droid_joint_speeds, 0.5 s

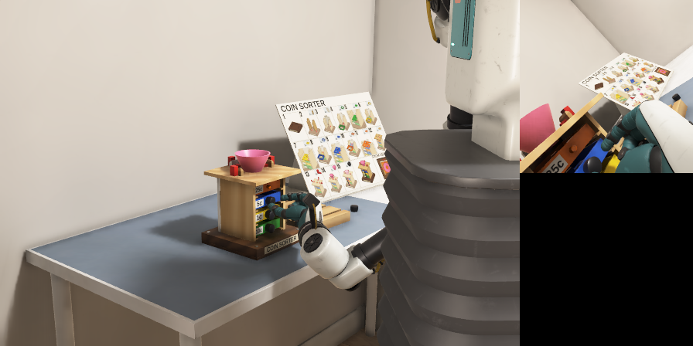R joints -14 15 64 -90 -81 -149, 285 -503 108, 73 -69 0, -66 -70 26, 15, tips 15 26 125, 15 68 125, 7 43 73, -10 41 64, -22 40 57. Torso joints 443. Base. Camera 349 850 516, -1 -97 -24, -100 2 -1

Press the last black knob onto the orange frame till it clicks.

[-0.10, -0.04, 0.12, -0.02, -0.04, -0.02, 0.85, 0.000, 0.000, 0.000, 0.000, 0.000, 0.000, 0.000, 0.000, 0.003, 0.000, 0.001, 0.002, 0.002, 0.000, 0.002, 0.000, 0.000, 0.000, 0.000]
